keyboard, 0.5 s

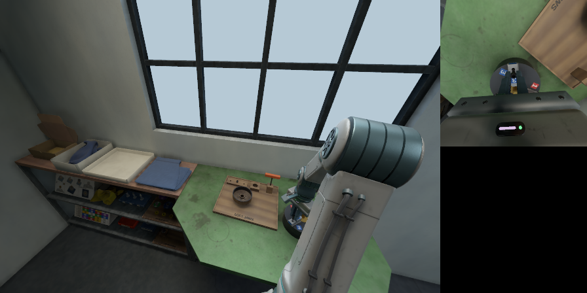R 324 624 429, 0 100 1, -42 -1 91, 11. Base. Camera 735, 0 53 85, 100 0 0

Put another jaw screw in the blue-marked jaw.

> f3 s1 x11
